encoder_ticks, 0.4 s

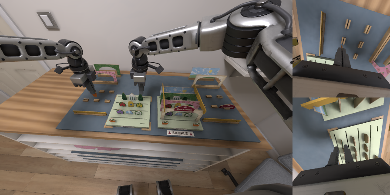R joints 106 8 -116 73 -67 73 -22, 500 -20 962, 0 0 -100, -99 17 0, 18. L joints 108 36 -123 80 -71 72 -63, 524 234 956, 0 0 -100, 99 -16 1, 2. Torso joints 425. Base. Head -6 46. Camera 120 -7 1299, 69 -7 -72, -10 -100 0
3250,2138,724,2882,1283,2875,1794,18,3281,2458,651,2960,1241,2864,1336,2,425,0,0,2048,1984,2570

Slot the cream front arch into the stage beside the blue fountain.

3304,2239,718,2893,1285,2963,1705,18,3345,2414,659,3129,1246,2852,1529,0,424,0,0,2048,1984,2570
